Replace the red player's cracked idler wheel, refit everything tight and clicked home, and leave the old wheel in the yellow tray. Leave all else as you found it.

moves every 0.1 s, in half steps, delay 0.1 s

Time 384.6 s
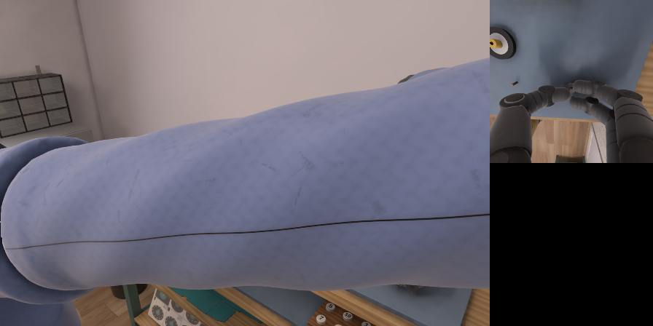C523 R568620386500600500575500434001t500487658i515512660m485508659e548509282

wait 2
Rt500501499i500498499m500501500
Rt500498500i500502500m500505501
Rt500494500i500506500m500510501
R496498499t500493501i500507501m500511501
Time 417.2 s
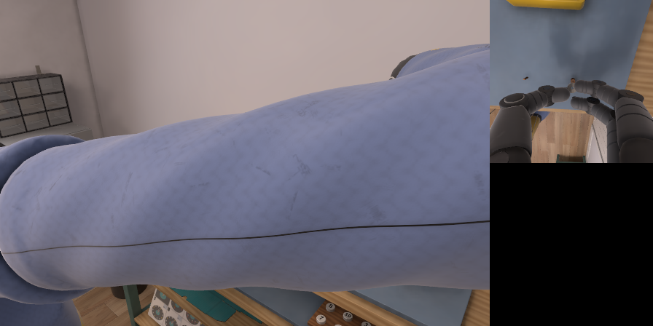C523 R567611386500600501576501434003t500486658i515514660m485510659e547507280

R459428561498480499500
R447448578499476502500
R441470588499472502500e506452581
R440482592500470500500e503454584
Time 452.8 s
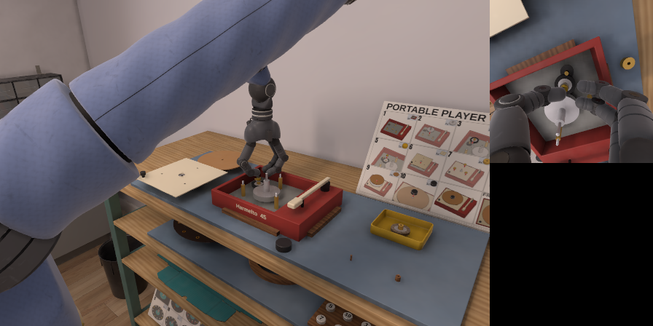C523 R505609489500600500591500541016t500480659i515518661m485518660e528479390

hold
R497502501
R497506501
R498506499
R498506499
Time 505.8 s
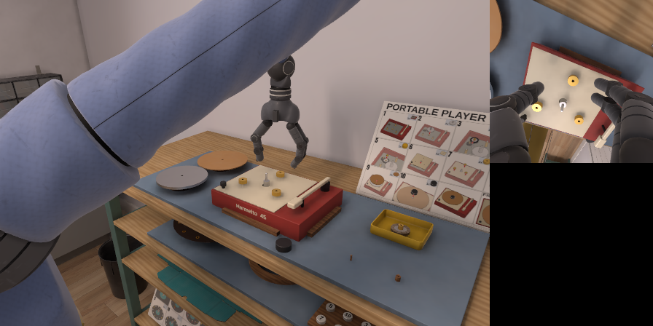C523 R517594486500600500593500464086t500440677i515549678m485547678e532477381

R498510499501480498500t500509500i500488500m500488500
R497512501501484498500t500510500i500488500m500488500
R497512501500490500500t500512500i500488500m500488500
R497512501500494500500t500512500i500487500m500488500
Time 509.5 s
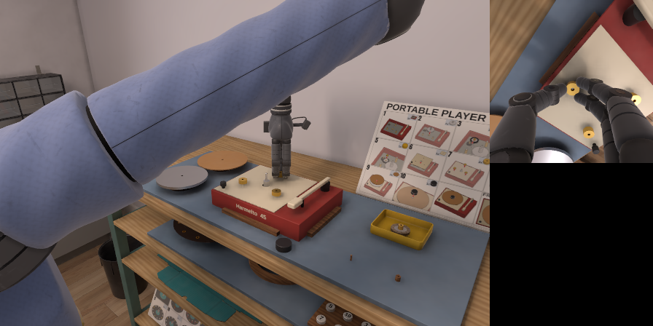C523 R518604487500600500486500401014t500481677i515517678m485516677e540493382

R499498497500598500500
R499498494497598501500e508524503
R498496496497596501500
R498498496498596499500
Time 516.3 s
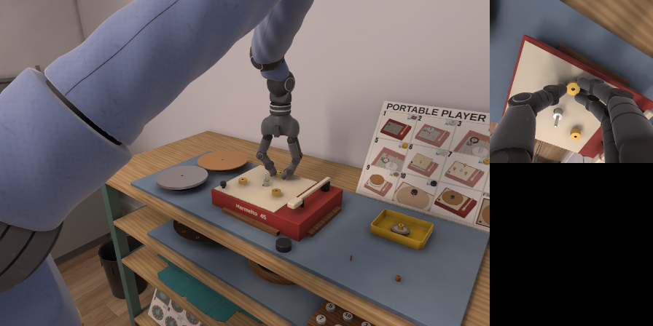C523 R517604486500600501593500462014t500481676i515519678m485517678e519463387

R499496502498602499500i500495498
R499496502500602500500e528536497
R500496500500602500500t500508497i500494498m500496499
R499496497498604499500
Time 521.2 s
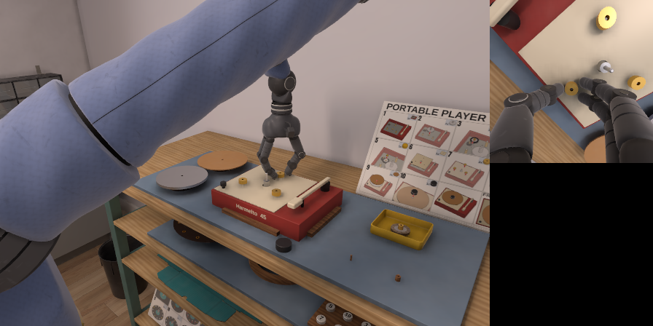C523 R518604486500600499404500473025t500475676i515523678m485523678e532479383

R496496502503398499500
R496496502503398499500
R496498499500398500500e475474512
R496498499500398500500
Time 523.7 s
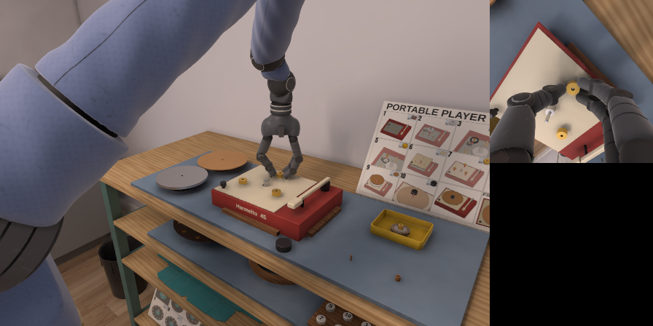C523 R518604486499600500600501496018t500480676i515519678m485519678e514459388

R497498501498552499500t500502499i500497498m500499499
R497498501498582499500
R497498501498598499500
R500498500500602500500t500503500m500499500
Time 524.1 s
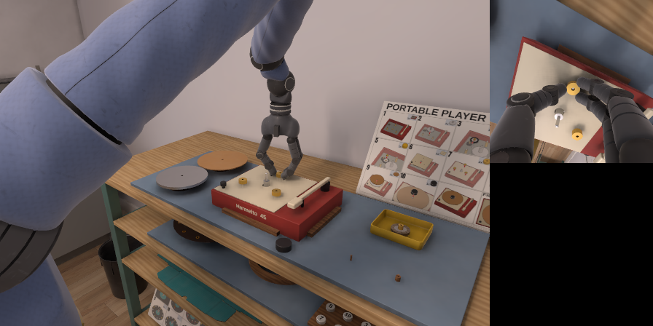C523 R517604487500600500591500459016t500480675i515519677m485518677e520464387

R500496500500602500500t500504499i500497500m500498500
R498498499498604499500t500505498i500497499
R497498501498602499500t500507497i500496499m500497499e523534501
R498498499498602499500
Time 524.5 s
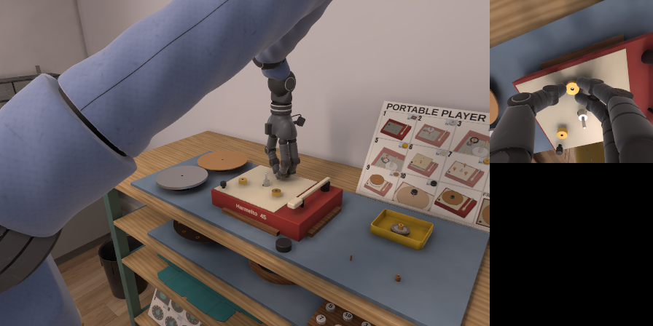C523 R518604487500600500537500407015t500480676i515518677m485517677e527472384

R500498500498602499500t500508498i500496499m500497499
R499498497498602499500t500507498e522536500
R499498497498600499500
R499498497498600499500
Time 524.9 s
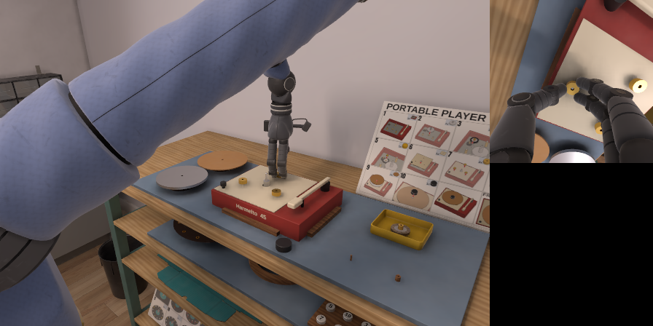C523 R518604487500600500462500407014t500480676i515518677m485515676e532479383

R498498496500598500500t500508497m500499500e518532498
R498498496500598500500i500496499m500498500
R498498496498600499500
R496500495497598501500e513532502
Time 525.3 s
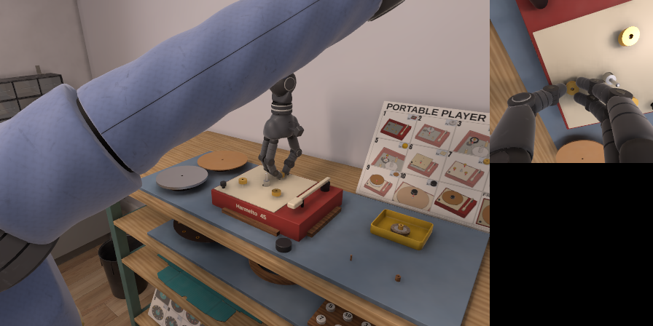C523 R519604487500600500410500457014t500480676i515517677m485516677e536485382

R496498495499598502500i500495499m500497499
R496498495500598500500e513528499
R495500497498598499500
R492498497497598501500
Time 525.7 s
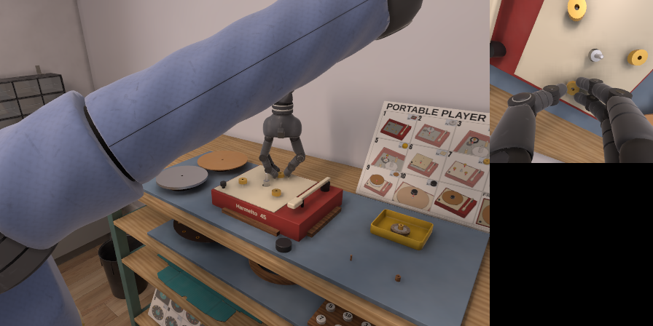C523 R519604486500600500404500529013t500481675i515517678m485516677e539491381

R494500498499598502500e512526501
R494500498500598500500m500495498
R494498498498598499500
R494500498498598499500
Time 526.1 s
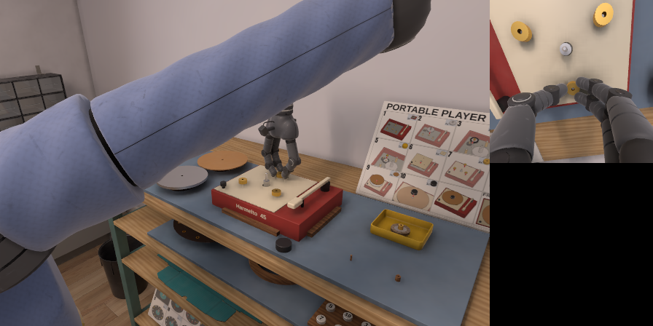C523 R518604486500600500449500586013t500482675i515517678m485517677e541496381

R493500500500598500500e509526501
R494498501500598500500
R494498501500594500500e505518503
R494500501500590500500e496492502
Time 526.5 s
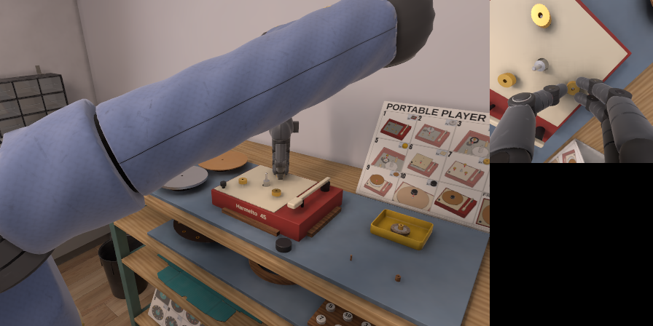C523 R518604486500600500520500598013t500482675i515517678m485516677e543501381

R494498501500582500500e495490504
R496498499500552500500
hold
hold
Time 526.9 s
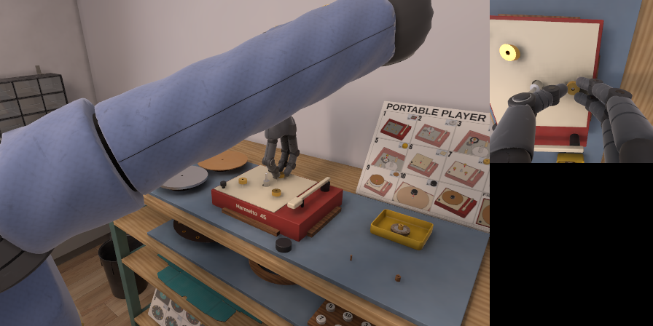C523 R518604486500600500569500573013t500482675i515517678m485516677e543500381

hold
R497498501500498500500t500503499i500497499m500497499e495492504
R497498501500490500500t500499500i500499500m500499500e492482504
R497496501500456500500t500498500i500502500m500502500e491480503
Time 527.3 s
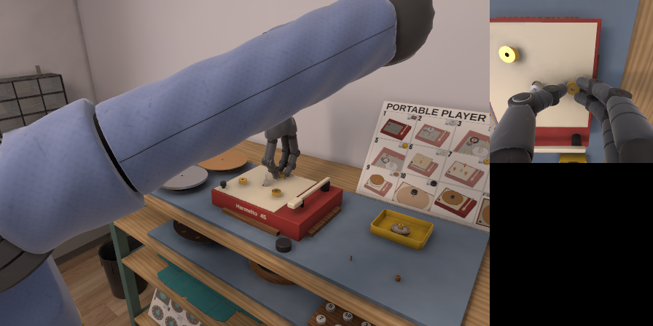C523 R518604486500600500569500572013t500482675i515517678m485516677e542499381

R498496499500422500500t500497500i500503500m500503500
R498496499500406500500t500497500i500504500m500504500e492482502
R498496499500404500500
R497496501500402500500t500499500m500502500e491480503
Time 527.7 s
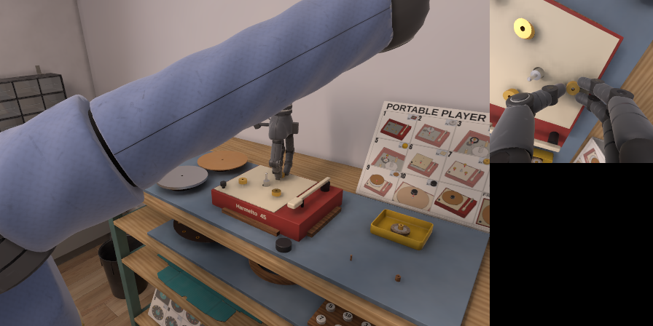C523 R518604486500600500527500596019t500479676i515520678m485519677e540494381

R497498501502402501500t500499501i500502500m500502501
R498496499503404499500e489478502
R500496500501402498500t500498501m500502501
R497496501500402500500e486476507
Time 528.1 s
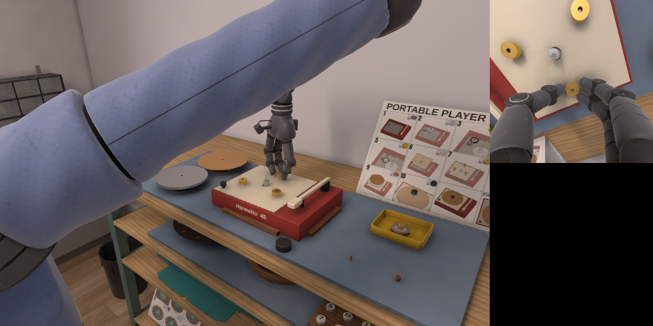C523 R518604486499600500457500590023t500477676i515523678m485521678e538489381

R497496501500404500500m500502500
R499498502500402500500e484476506
R499498502500402500500
R496496502503400499500e481474507
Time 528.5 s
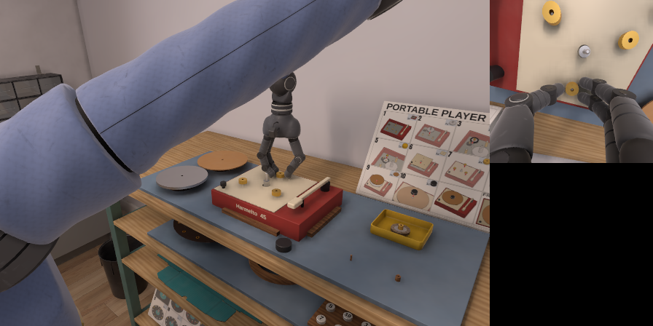C523 R518604486500600499408500538025t500476677i515523678m485523678e535483383

R497496501503400499500
R497496501500400500500
R497498501500398500500e479474513
R496498502503398499500
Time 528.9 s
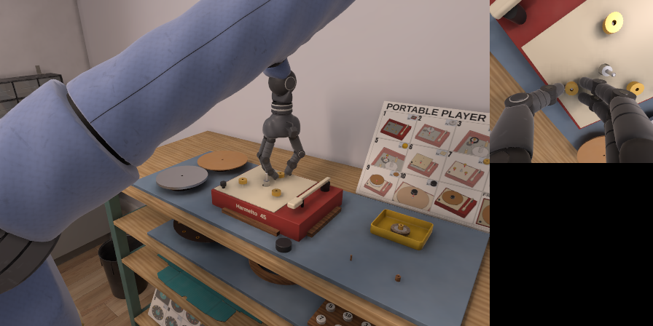C523 R518604486500600499407500464026t500476677i515523678m485524678e530477384

R494496501503398499500e477472509
R496496499500398500500
R494496501500400500500e471472514
R497498501500400500500
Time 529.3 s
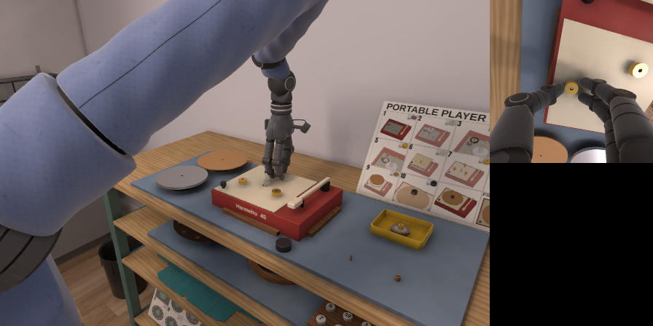C523 R518604487500600500457500410026t500476677i515523678m485524678e525469385

R496496499502398501500
R496496499502398501500e471472511
R497496498503398499500
R494498498501398498500
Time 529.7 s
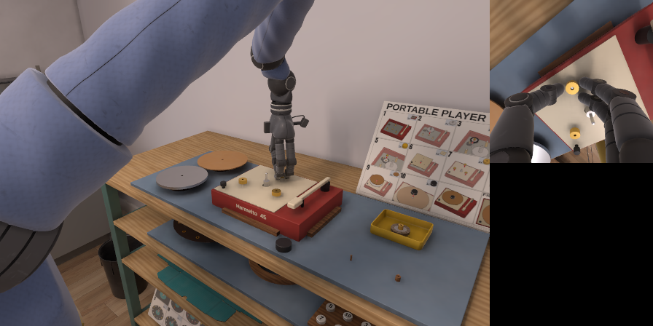C523 R518604487500600500531500405026t500476677i515523678m485524678e518463387

R496498499500402500500
R496498499502404501500
R498496499502402501500e489492505
R497496498502404501500e501502503
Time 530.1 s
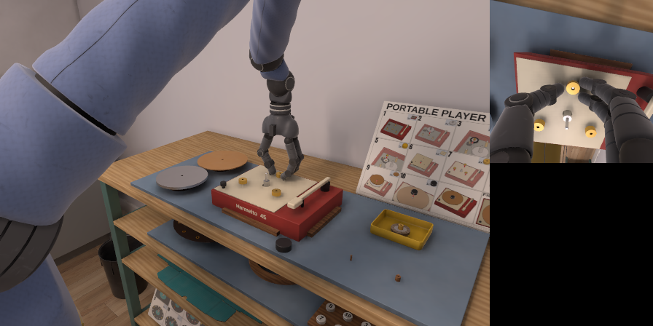C523 R518604487500600500587500451026t500476677i515523678m485524678e511457390

R497498498500432500500e505506503
hold
R497498501500494500500
hold
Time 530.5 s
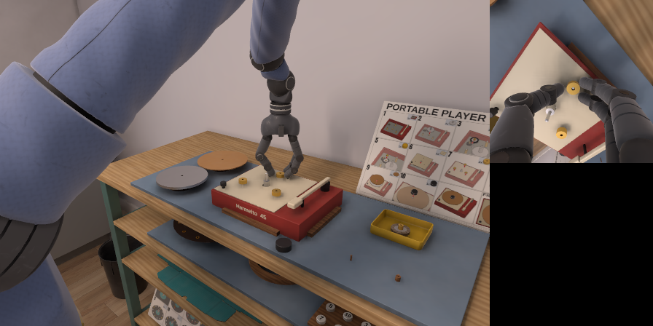C523 R517604486500600500600500498026t500476677i515523678m485524678e511456390

hold
R497498498t500502500i500498500m500499500e510512499
R497498498501502498500t500505500i500494500m500496500e518518498
R498500499501506498500e521522497
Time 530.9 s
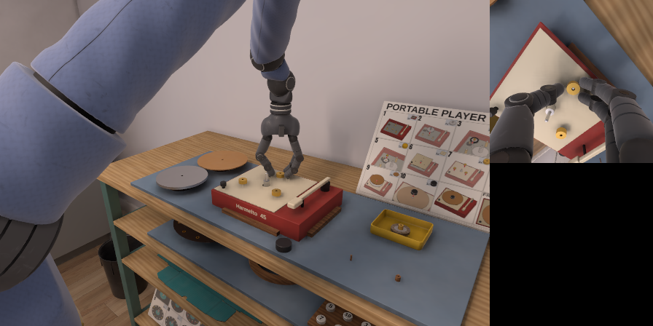C523 R517604486499600500600501498025t500476677i515523678m485524678e511457390

R497498501500508500500t500505500i500495500m500496500e523524498
R497498501500518500500i500499499m500496500e531532497
R497498501500532500500t500503499i500497499m500499500
R497498501500562500500t500505498i500494498m500497499
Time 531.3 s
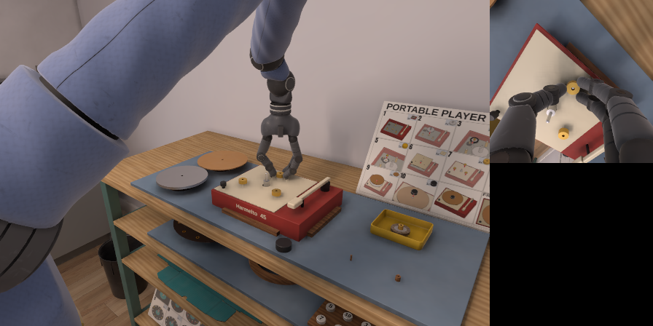C523 R517604486500600501600500491016t500480677i515519679m485519678e516460388

R499498502498588499500t500507497i500493498m500497498
R499498502498600499500
R499498502500602500500t500508497m500497499
R498498499500602500500
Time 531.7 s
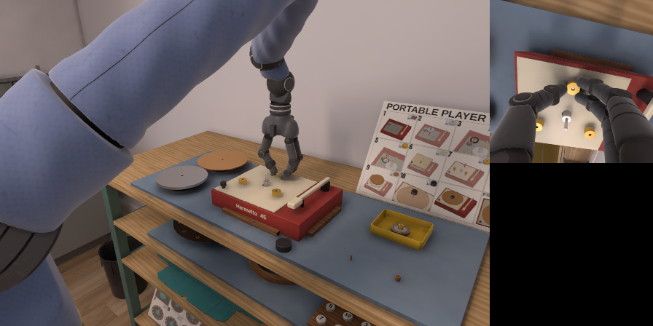C523 R518604487500600500578500438014t500481676i515518678m485517677e522467386

R498498499498602499500t500508497i500493498e524534500
R498498499497604501500t500509497
R499498497497602501500
R499498497498602499500e522534496
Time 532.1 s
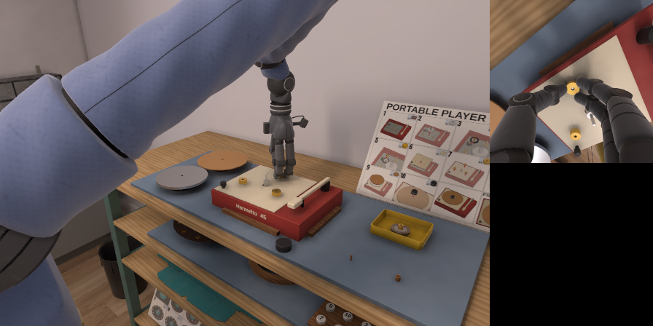C523 R518604487500600500512500401014t500481676i515518678m485516677e529474384

R499498497498602499500
R498498496498600499500
R498498496498598499500e518532498
R498498496500598500500
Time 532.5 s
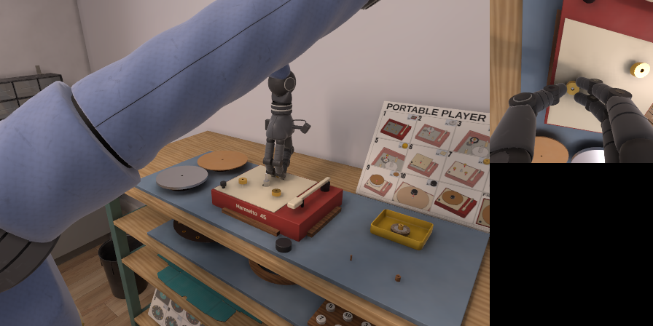C523 R518604487500600500441500419014t500481677i515517678m485516677e533481383

R496498495499600502500e517532500
R496498495497598501500
R496498495497598501500
R495498497498598499500e514530500
